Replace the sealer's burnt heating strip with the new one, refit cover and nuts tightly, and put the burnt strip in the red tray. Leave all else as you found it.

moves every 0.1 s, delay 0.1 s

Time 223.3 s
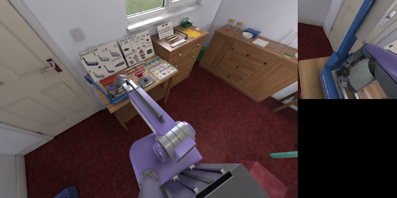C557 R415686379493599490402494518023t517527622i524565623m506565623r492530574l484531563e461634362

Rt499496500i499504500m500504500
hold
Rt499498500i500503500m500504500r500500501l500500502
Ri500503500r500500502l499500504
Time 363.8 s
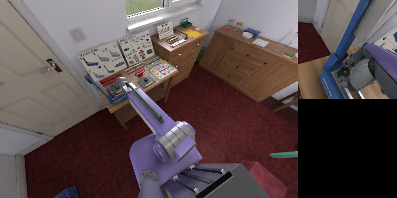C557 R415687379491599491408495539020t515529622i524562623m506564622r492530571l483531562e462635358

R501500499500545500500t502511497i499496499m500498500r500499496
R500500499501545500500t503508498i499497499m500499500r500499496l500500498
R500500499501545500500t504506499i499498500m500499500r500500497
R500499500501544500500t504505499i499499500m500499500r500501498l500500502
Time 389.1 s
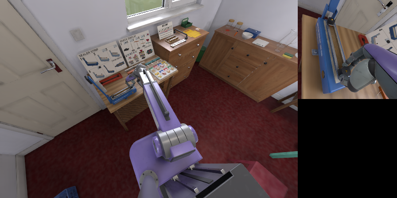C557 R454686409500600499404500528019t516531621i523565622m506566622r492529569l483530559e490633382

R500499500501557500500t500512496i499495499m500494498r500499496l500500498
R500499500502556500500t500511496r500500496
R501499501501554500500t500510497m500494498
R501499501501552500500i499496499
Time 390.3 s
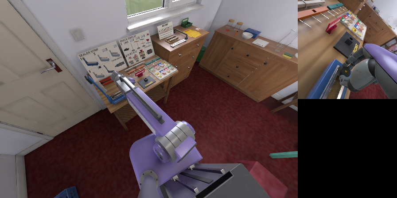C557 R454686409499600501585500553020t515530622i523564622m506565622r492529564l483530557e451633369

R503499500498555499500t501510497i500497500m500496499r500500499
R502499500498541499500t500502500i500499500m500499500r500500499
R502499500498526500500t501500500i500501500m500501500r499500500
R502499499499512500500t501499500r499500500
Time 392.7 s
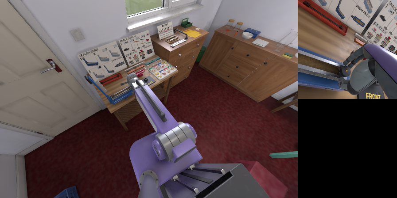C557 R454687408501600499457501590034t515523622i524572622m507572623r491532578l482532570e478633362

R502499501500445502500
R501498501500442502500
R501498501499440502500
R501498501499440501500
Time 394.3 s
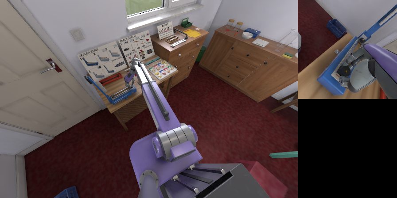C557 R454687409501600500423500436025t514528622i524567623m506568623r491532578l482532570e479634408

R501499499500560500500t502517494i499495499m500491497r500499496l501500497
R501499499501560500500t503526490i498489497m499486495l502499496
R501499499501560501500t504525490i499488497r500499496
R501499498502561501500r500499496l502500496
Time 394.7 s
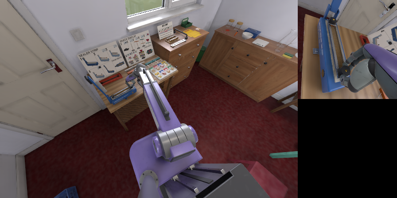C557 R454687409501600499401501514019t515531621i523566622m506564622r492531575l482531567e489633388

R500498499501559500500r500499496l502500496
R500498499501557500500t503521491i499489497m500490496r500499496
R500499500502555500500t503518493i499491498m500492497r500499496l501499496
R499498500502553500500t503516494i499492498m501493497r500499496l500499496
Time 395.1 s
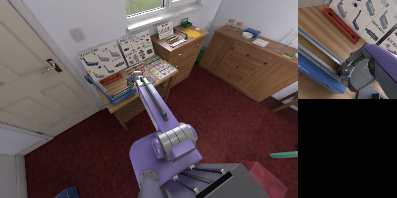C557 R454687409500600499450501587018t515532621i524566622m505564622r492530571l484531562e482633365

R499498500501553499500t502514495i498493499m500494498r500499496
R499499501501555499500t502513496i498494499r500499496l500500498
R500499501501558499500m500494498r500499496l500501498
R500499501501560499500t503512496i499495499m500495498r500500496
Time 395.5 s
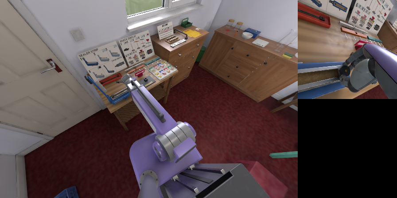C557 R454687409499600499514501599019t514531621i523566623m506564622r492528568l483530558e470633360

R501499502501560499500t503512497i500496499m500496499
R501499502501560498500t502511497m500497499r500500497
R501499502500560498500t502511497i500497499r500500497
R501499501499561499500i499498499m500498499
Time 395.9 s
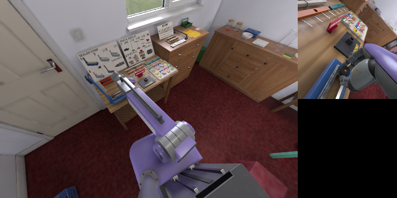C557 R454687409499600501583500556020t514529622i524565622m506564622r492528565l483531557e451633368

R502499501499557499500t502508498i500499500m500499500r500500499
R502499501499543499500t501502500m500499500r500500501
R502498501499527499500t501499500i501500500m500499500
R502499501499513499500t501499500i500501500m500500499
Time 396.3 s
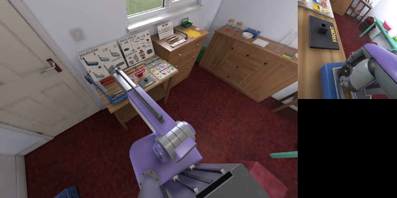C557 R454687409500600501600500490021t513529622i524565622m506565623r492528565l483531557e441634386

Rm500501500
R501499500500501500500t502500500i500502500m500502500
Rt502498499i500504500m500504500
Rt502495499i500505500m500506500r500500503l500500502
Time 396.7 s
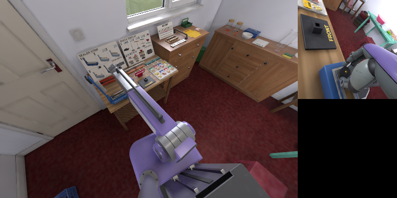C557 R454687409500600500599500483025t513526622i524567622m506566623r492528565l483531557e441634390

Rt502495499l500500508
R501499500500499500500t501498500r499502508l500499508
R501499500500492500500r499502507l499501506
R501499499500483500500r499501505l500500503
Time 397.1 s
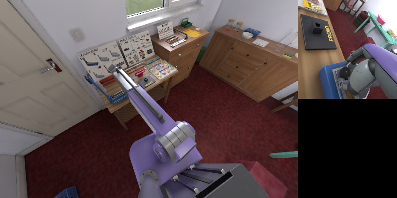C557 R454687409501600500599500484034t515522621i524571622m506571623r492529572l483531563e441634390

R501499499500466500500m500501500r500501503l500501502
R501499499500451501500r500501503l500501506
R502499499500442500500r500501503
R502499499501440500500l500501503
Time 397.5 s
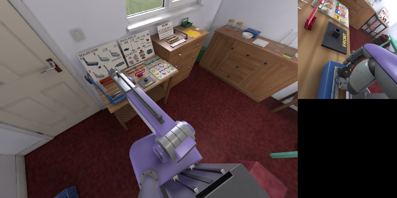C557 R454687409500600499593500536034t515523622i524571622m506572623r492531577l482532568e444634379

R501499499501440501500l500501502
R501499498501440501500
R501499498501440501500
R502499499501441501500
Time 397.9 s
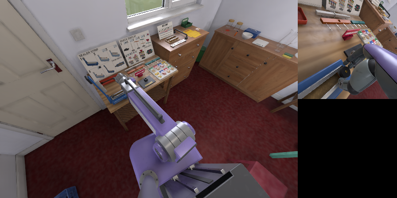C557 R454687409501600499535501594034t515523622i524571622m506572623r491531579l482532570e459633363

R502498500501444501500
R502498500501446502500
R502499500500447502500
R502499501500447502500
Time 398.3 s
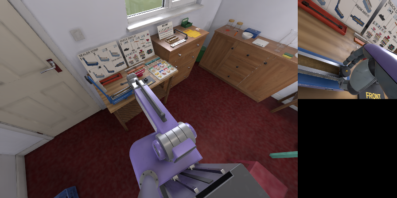C557 R454687408501600499458501591034t515523622i524571622m506572623r491531579l482532570e478633362

R502498501500445502500
R501498501500443502500
R501498501499441502500
R501499501499440501500
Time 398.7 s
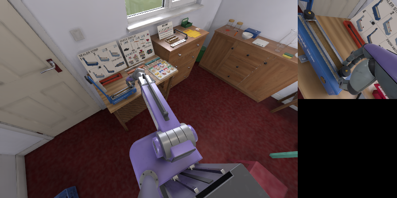C557 R454687409501600501407501536034t515523622i524571622m506572623r491531579l482532570e489633376

R501499500499440501500
R501499500498440501500
R501499500498439501500t500503500m500497500
R501499501498440500500t500504500i500499500m500496500
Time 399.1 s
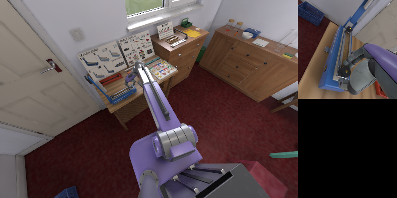C557 R454687409500600501416500445034t515523622i524571622m506572623r491531579l482532570e483634403

R500498500499449500500t500504500m500496500
R501498501499464500500t500504500m500496500
Rt500503500i500499500m500496500
R501499500499502499500t500503500
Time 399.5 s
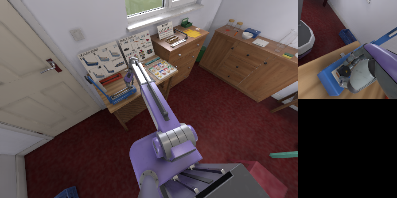C557 R454687409499600501455500411027t515528622i524571622m506568623r491531579l482532570e474634411

R501499499499523499500i500499500m500501500
R501499499500543500500i500499501
R501499499500555500500t500499501i500498501
R501499499500559501500t500499500i500498500
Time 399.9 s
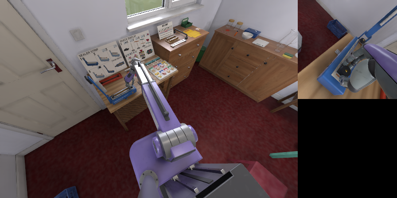C557 R454687409500600500424500435025t515529622i524570623m506568623r491531579l482532570e479634408

R501499499500560501500t501501500m500499500
R501498498501560501500t501512497i499494499m500494499r500500497l501500499
R501499499501560500500t502521493i499490498m500489497r500499496l501499496
R501499499501561500500t503526489i498487497m500487495r500499496
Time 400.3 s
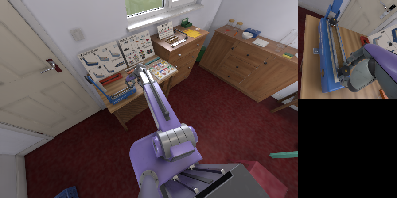C557 R454687409501600499401501512021t514531622i523567623m506566623r491531578l482532570e489633389

R500499499501559500500t504521491i499488497m500490496r500499496l502499496
R500499499502557501500t504518493i499490498m500492497r500499496l502500496
R500498499502555500500t503514496i499492499m500494498r500499496l501500496
R499498499502553500500t503512497i498494499m500495499r500499496l501499496
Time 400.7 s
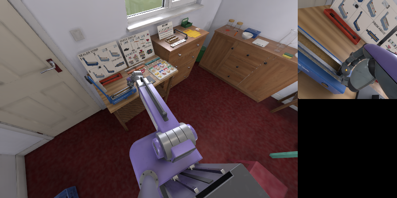C557 R454687409500600499449501586019t514532621i524566623m507565622r492530573l484531563e483633365

R499499500501553500500t502509497i499495499m499496499r500499496l500499496
R499499501501556499500t502507498i499496499m499498499r500499496l500500496
R500499501501558499500t502505498i500497499m500499499r500499496l500500498
R500499501501560499500t502505499i499498500r500500497l500500501
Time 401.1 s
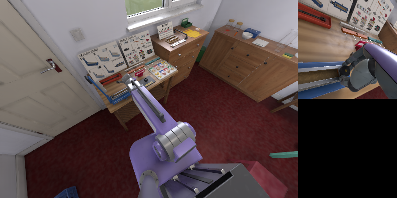C557 R454687409499600499513501599020t514530622i524566623m506565623r492529569l483531559e471633360

R500499501501560499500t503504499i500499500m501500500r500501499l500500503
R501499502500560498500t503508498i499498500m500499500r500501500l500500504
R501499501500561499500t503507498l500501503
R501499501500560499500i500499500
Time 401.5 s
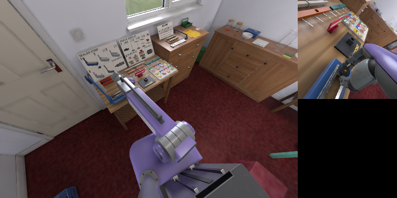C557 R454687409499600500582501557021t514529622i524565623m506565622r492529569l483531561e452633368

R501499501499557499500t502505499
R501499502499545499500t501501500r500500499l501500500
R502499501499529499500t500499500i499500500m500501500r500500499l500499499
R502499501499515499500i500501500r500500499
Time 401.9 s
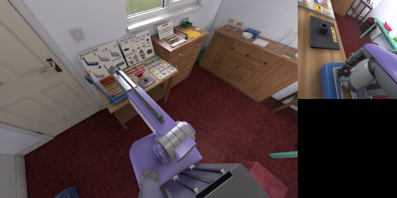C557 R454687409500600501600500491022t513528622i524565623m506565623r492529569l483531561e441634386

Rt501499500i500502500m500501500r500499500
Ri500502500m500502500r500500501
Rt502498500i500504500m500504500r500500501
Rt502495500i500505500m500505500r500501503l500501502
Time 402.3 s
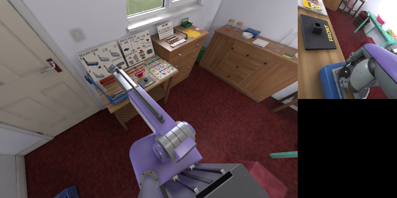C557 R454687409501600500599499483026t513526622i523567623m506567623r492529569l482530561e441634390

Rt503495499m500504500r499501505l500501507
Rt501497500r499501506l500502507
Rt501500500m500502500r499501505l500501506
R501499499500494500500t500501500m500501500r500501503l500501504
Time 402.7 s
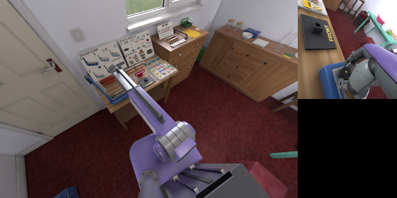C557 R454687409501600500599499483035t515522622i524572623m506571623r491530576l482532567e441634390

R501499499500485500500r500501502l500501503
R501499499500469501500t500501500
R501499499500453501500
R501498499500443500500l500500501
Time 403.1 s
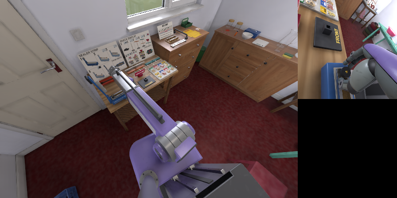C557 R454687409500600500599500513034t515523622i524572623m506572623r491531578l482532569e442634384

R501498499501440500500l500500501
R501499499501440500500
R502499499501440501500
R502499499501440501500
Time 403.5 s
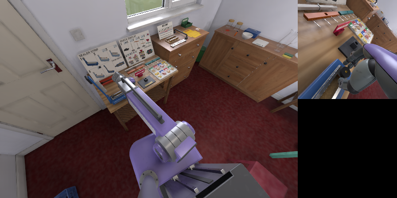C557 R454687409501600499557500582034t515523622i524572623m506572623r491531578l482532570e454633366

R502499499501441501500
R502499499501443501500
R502498500501446502500
R502498500500448502500
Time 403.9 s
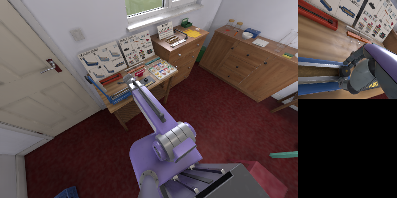C557 R454687409501600499480501598034t515523622i524572623m506572623r491531578l482532570e473633361

R502499500500447502500
R501499501500445502500
R501498501500442502500
R501498501500441502500
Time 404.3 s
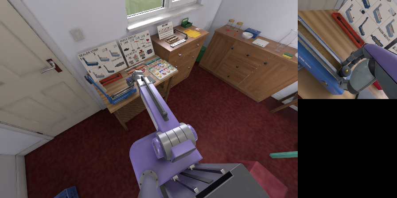C557 R454687409501600500418501557034t515523622i524572623m506572623r491531578l482532570e486633370

R501498501499440502500
R501499501499440501500
R501499500499440501500
R502499500498440500500t500503500i500496500m500498500
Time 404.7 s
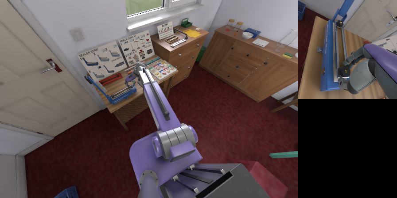C557 R454687409500600501403501478034t515523622i524572623m506572623r491531578l482532570e489633391

R502499500498440500500t500505500i500493500m500496500
R501499501498446500500t500505500m500496500
R500498500498460500500t500505500m500496500
R500498500499479499500t500502499i500497499m500499500
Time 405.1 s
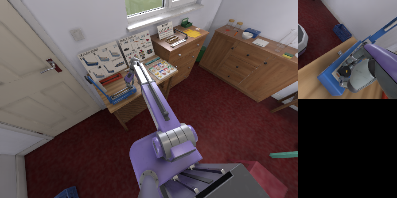C557 R454687409499600500446500416025t515528622i524567623m506569623r491531578l482532570e477634409

R501499500499499499500t500508498i499493499m500497499r500499497l501500499
R501499500500519500500t501514495i499491498m500494498r500499496l501499496
R501499499500539500500t500509497i499494499m500496499l502499496
R501499499500553500500t501508497r500499496l502499496
